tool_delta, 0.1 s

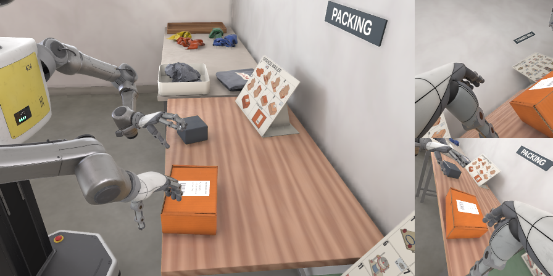R -125 564 610, 11 98 14, 60 -17 78, 96, tips 10 -5 134, 25 108 136, 6 107 135, -12 108 132. L -122 609 1041, 76 57 -31, -53 82 22, 104, tips 9 10 133, 25 -113 135, 7 -113 136, -12 -113 132. Base. Camera 756, 0 51 86, 100 -1 0

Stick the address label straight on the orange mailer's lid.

done
